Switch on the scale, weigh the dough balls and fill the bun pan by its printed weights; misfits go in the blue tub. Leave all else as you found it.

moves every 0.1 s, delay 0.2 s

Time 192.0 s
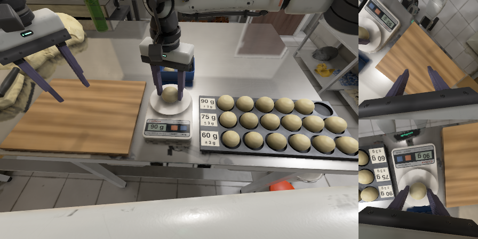C556 R491591336500600500405500531062e559512306 L425572322500600500435500424064e378508264 E496556

hold
hold
R500500500500500500497
hold
R500500500500500500497
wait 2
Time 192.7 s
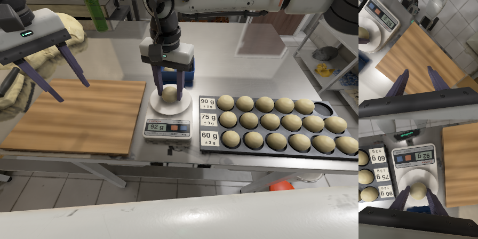C556 R491591336500600500405500531056e559512306 L425572322500600500435500424064e378508264 E496556

R500498500500500500497
R500495500
R505492500
R515491499500501500497
R527492499500503500500
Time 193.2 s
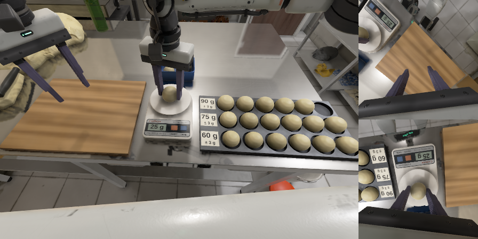C556 R491590336500600500405500531053e559511306 L425572322500600500435500424064e378508264 E496556

R538495499500505500500
R545498498500505500497e542493491
R550499497500505500500e544494488
R551499497500506500500e544498486
R551500497499506500500e543499483
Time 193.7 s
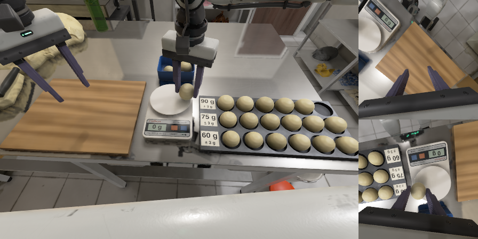C556 R508587335500600500407500537051e575508304 L425572322500600500435500424064e378508264 E496556

R551499498499506500497e541501481
R552499497499506499500
R552500497500506499500
R551500498500506499500
R551500497499505499500
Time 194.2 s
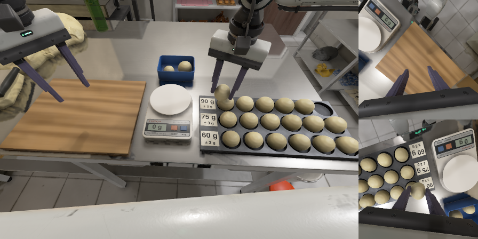C556 R536586334499600500412499548049e600508294 L425572322500600500435500424064e378508264 E496556

R551499497499505499500e529506474
R552499497500506499500e527505472
R551499498500506500500
R551500498500506500497
R552500498500506499500
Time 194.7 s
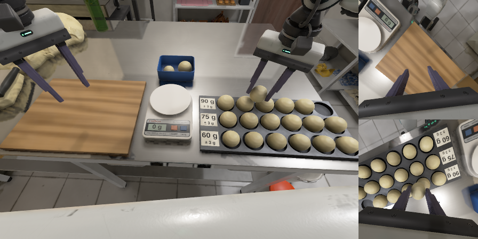C556 R562586333500600500417500556048e618512279 L425572322500600500435500424064e378508264 E496556

R551499497500506499500
R551499498500506499500
R551500498499506499500
R552500497500505499500e509507482
R550501497500505499500e508506482
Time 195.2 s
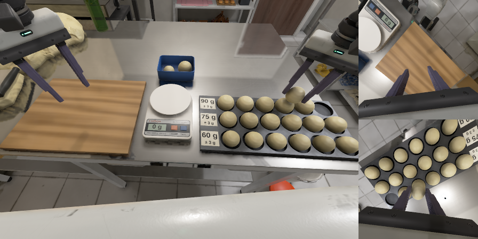C556 R591586332499600501424499565048e629519264 L425572322500600500435500424064e378508264 E496556

R546504498500505500500e506506486
R539511498500505500500
R529518499500504499500 L500501500
R517521500
R507521500
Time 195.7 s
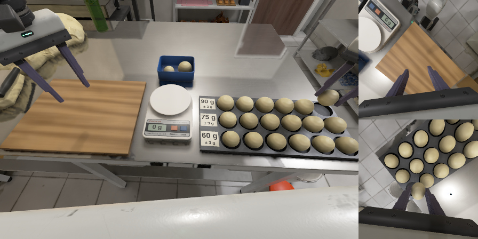C556 R620589330499600500432499573047e633524256 L425573322500600500435500424064e378509264 E496556

R502517500
R500512500
R499507500
hold
R500500500
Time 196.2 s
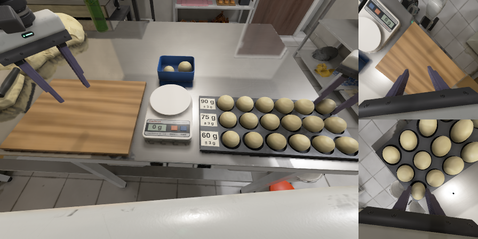C556 R625599330500600500433500574047e633526255 L425573322500600500435500424064e378509264 E496556

hold
hold
R500500500500500500517
hold
hold
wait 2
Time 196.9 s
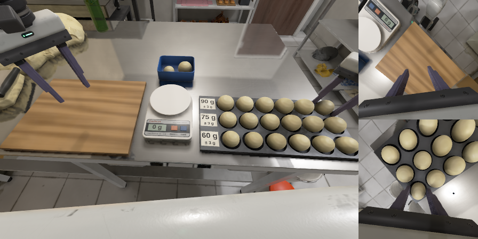C556 R625600330500600500433500574064e633526255 L425573322500600500435500424064e378509264 E496556

hold
R500495500
R500487500
R497478499
R491471495
R481467490
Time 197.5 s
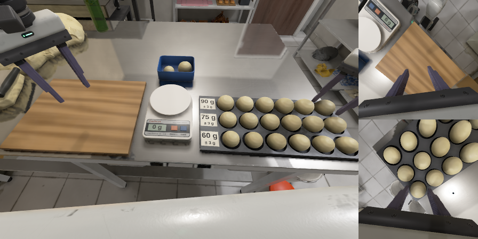C556 R625596330500600500433500574064e633526255 L425573322500600500435500424064e378509264 E496556

R470469484
R462473480
R459478479
R461482480
R467486483
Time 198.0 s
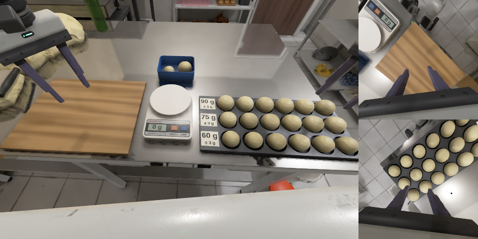C556 R610579322500600501433499574064e634525252 L425573322500600500435500424064e378509264 E496556

R474490486e498492502
R481492490
R488495495
R495499498
hold
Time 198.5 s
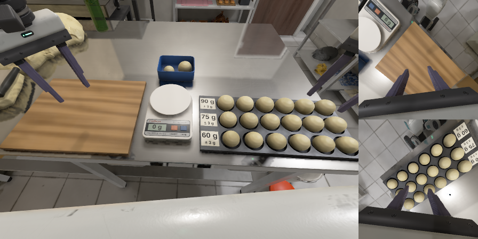C556 R595573315500600501433500574064e634522252 L425573322500600500435500424064e378509264 E496556

hold
hold
hold
hold
hold
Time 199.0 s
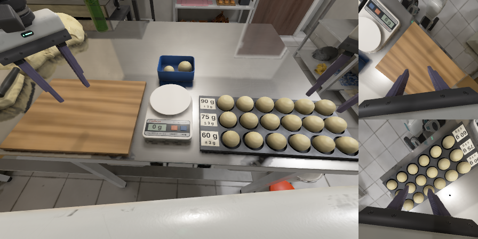C556 R595573314500600500433500574064e634522252 L425573322500600500435500424064e378509264 E496556

hold
hold
hold
hold
hold
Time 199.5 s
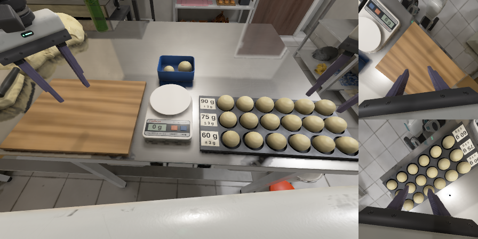C556 R595573314500600500433500574064e634522252 L425573322500600500435500424064e378509264 E496556

done
